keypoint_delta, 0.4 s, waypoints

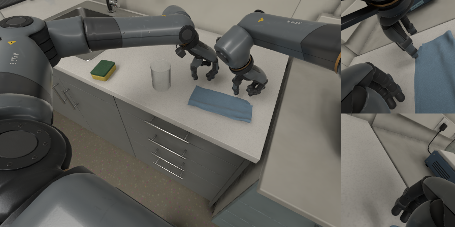R 258 444 450, 0 100 4, 99 0 11, 32, tips 17 22 123, 26 71 124, 6 71 125, -13 40 66. L 118 428 512, -1 100 1, -99 -1 -11, 32, tips 17 -22 123, 26 -72 125, 6 -71 125, -13 -40 66. Camera 488, 0 79 62, 100 0 0

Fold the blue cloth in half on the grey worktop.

R492505501504500525509499482t500500500i500500500m500500500r500500500 L503499499500499523506499484t500500500i500499499m500501499r500500500
